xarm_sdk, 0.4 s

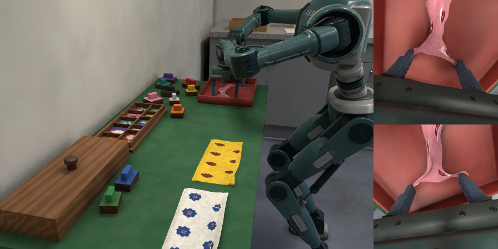R 405 -107 19, 0 2 -100, 98 -22 0, 86. L 415 79 19, 1 -1 -100, -99 -13 -1, 82. Base. Camera 218 1477 490, 23 -89 -40, -97 -25 0
right.set_servo_cartesian([404.6, -107.1, 18.9, -179.8, -1.4, 77.4])
right.set_gripper_position(664)
left.set_servo_cartesian([414.9, 78.8, 19.2, -179.7, -0.3, -82.4])
left.set_gripper_position(637)
base.move(0.0, 0.0, 0.0)

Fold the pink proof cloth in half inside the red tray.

right.set_servo_cartesian([404.8, -112.2, -4.1, -179.1, -0.4, 80.3])
right.set_gripper_position(733)
left.set_servo_cartesian([413.4, 78.2, 5.3, -180.7, -0.1, -83.0])
